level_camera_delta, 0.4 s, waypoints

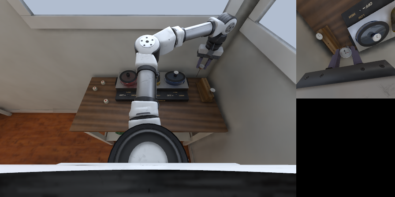R 329 410 502, 1 100 0, -96 1 27, 33. Base. Head 0 57. Camera 1454, 0 84 54, 100 0 0

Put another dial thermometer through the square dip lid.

R357481522500501501467
